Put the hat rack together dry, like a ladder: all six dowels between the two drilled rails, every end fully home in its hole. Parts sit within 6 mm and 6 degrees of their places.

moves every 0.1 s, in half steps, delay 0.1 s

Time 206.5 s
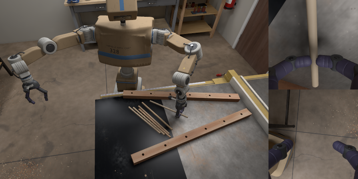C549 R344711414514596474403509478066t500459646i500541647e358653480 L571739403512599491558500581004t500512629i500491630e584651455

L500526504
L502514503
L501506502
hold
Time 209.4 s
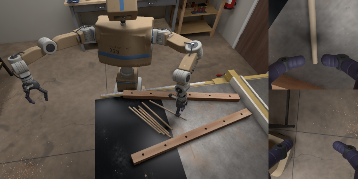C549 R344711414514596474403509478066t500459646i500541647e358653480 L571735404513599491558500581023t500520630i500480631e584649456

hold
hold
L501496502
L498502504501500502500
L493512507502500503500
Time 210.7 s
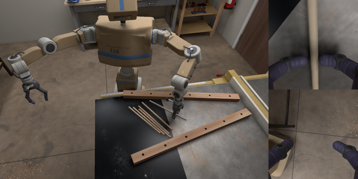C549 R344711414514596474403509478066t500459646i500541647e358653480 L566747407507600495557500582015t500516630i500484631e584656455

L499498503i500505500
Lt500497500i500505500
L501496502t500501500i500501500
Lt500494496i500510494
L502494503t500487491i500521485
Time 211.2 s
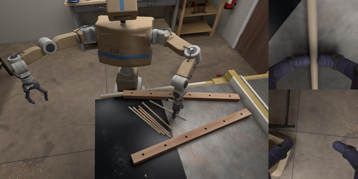C549 R344711414514596474403509478066t500459646i500541647e358653480 L566747407507600495557500582009t500514630i500488631e584656455

Lt500482486i500527478
Lt500483488i500525481
Lt500482488i500526480
Lt500483489
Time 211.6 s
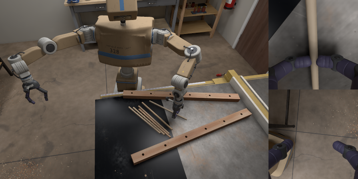C549 R344711414514596474403509478066t500459646i500541647e358653480 L566747407507600495557500582005t500512628i500491629e584656455

hold
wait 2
Le498510497
hold
L501496502e500514496
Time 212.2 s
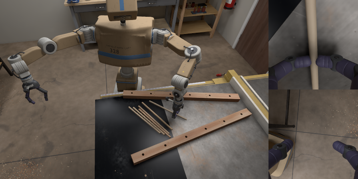C549 R344711414514596474403509478066t500459646i500541647e358653480 L566747407507600495557500582004t500511628i500490629e584656455

L501490502e498504497
L501478502e499492498
L501462502498498501500e496474500
L502450496496494505500e498462504
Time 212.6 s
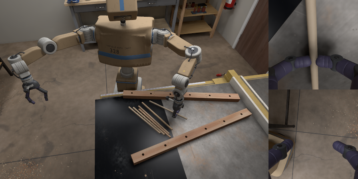C549 R344711413514596474403509478066t500459646i500541647e358653480 L566744407507600495557500582004t500511628i500490629e585657455

L506442484496488512500e503464508
L509442470494478520500e505478508
L512450456492468531500e510494508
L516456447490460540500e512504507
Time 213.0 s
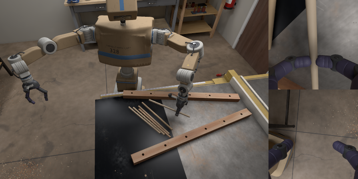C549 R344711414514596474403509478066t500459646i500541647e358653480 L567733402497600491546509588004t500511628i500490629e586650457

L519462445491458541500
L520466447491456541500
L520466447495454544500
L522468453496454543500
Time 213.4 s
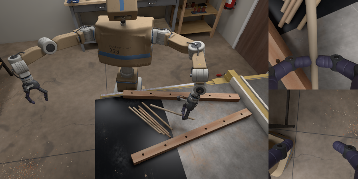C549 R344711414514596474403509478066t500459646i500541647e358653480 L570726391475595482516523596004t500511628i500490629e589651459

L521468455496454543500
L526472462499452543500
L530474469500452540500
L533476474499452539500
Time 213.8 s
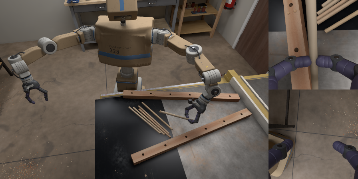C549 R344711414514596474403509478066t500459646i500541647e358653480 L575719380453582467471521594004t500511628i500490629e585655456

L538482481500452538500e521524510
L536486486499454532500e526524514
L532492491497458525500e532528520
L530498495497462521500e551542539
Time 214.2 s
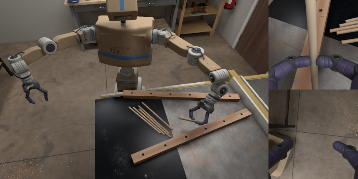C549 R344711414514596474403509478066t500459646i500541647e358653480 L582716374448569450438510578004t500511628i500490629e588660457

L527498494493464519500e557560549
L529492493491464515500e550566551
L534490490490464514500
L535492487487462513500
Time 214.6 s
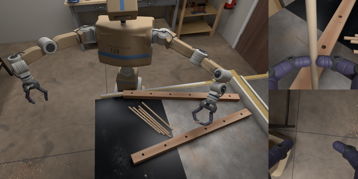C549 R344710414514596474403509478066t500459646i500541647e358652480 L589716372455561435419503559004t500511628i500490629e599670467

L534496483484460512500
L529496486486464511500
L520496490489474509500
L508498495493486504500
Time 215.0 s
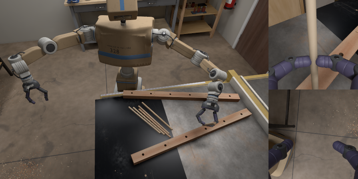C549 R345711414514596474403509478066t500459646i500541647e358653480 L596715368470552420407500536004t500511628i500490629e605681477

hold
L499496503
hold
Lt500483489i500527478
hold
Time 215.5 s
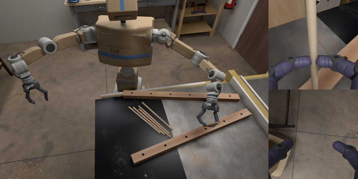C549 R344711414514596474403509478066t500459646i500541647e358653480 L597715367472550418405500532004t500511628i500490629e606683479

hold
L495496503
hold
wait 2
L507502500502500499500
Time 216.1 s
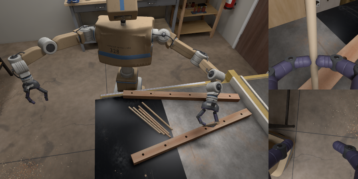C549 R344711414514596474403509478066t500459646i500541647e358653480 L597715367472550418405500532004t500511629i500490629e606683479

L513508499506500498500
L519510497509500496500
L521512496511500495500
L516512499
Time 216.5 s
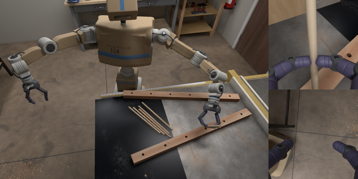C549 R344711414514596474403509478066t500459646i500541647e358653480 L600718366473554420405500532004t500511629i500490629e604681476

L508512502505500497500
L502512503
L498508501
L497508499
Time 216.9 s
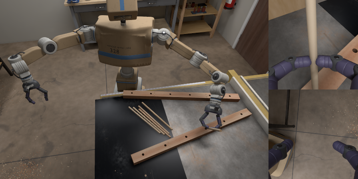C549 R344711414514596474403509478066t500459646i500541647e358653480 L602721366474557422405501532004t500511629i500490629e602679472

L496506498
L496506500
L498504504
hold
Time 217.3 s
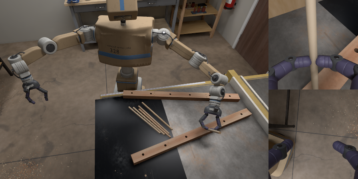C549 R344711414514596474403509478066t500459646i500541647e358653480 L601723365474557422405501532004t500511628i500490629e601680471

hold
L500498504495500503500
L502496506489500505500
L502494511483500506500
L501492513477500508500
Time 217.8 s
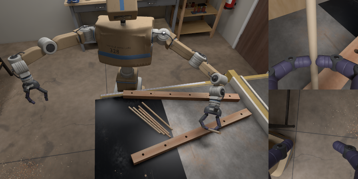C549 R344711414514596474403509478066t500459646i500541647e358653480 L602723365473554420405500532004t500511628i500490629e602682473

L505490518469500511500
L505490523463500512500
L506492525463500512500
L506494525463500512500
